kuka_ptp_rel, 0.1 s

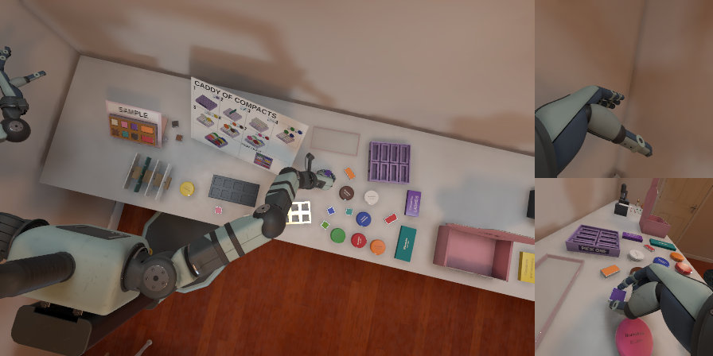R joints 91 54 30 68 38 29 55, 487 -626 44, 54 -18 -82, -32 -95 -1, 10, tips 11 24 104, 15 57 106, 5 37 54, -9 34 49. L joints 156 39 -7 132 -15 73 13, 546 342 397, 93 -20 -31, -32 -86 -40, 81, tips 13 10 103, 18 -89 104, 3 -89 105, -11 -90 102. Torso joints 824. Base. Camera 273 -441 1239, 12 3 -99, 22 -97 -1

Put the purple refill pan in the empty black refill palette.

R: PTP_REL {A1 3.43, A2 2.18, A3 -1.09, A4 7.31, A5 1.75, A6 4.50, A7 0.70}
R: GRIP(0.0)
R: SET_thumb({thumb_x 0.7, thumb_y 2.8, thumb_z -1.0})
R: SET_index({index_x 1.0, index_y -2.3, index_z -0.9})
R: SET_middle({middle_x 0.0, middle_y 1.0, middle_z -1.5})
R: SET_ring({ring_x 0.0, ring_y 0.2, ring_z -1.3})
L: PTP_REL {A1 -0.08, A2 0.15, A3 0.18, A4 -0.08, A5 0.15, A6 -0.02, A7 -0.05}
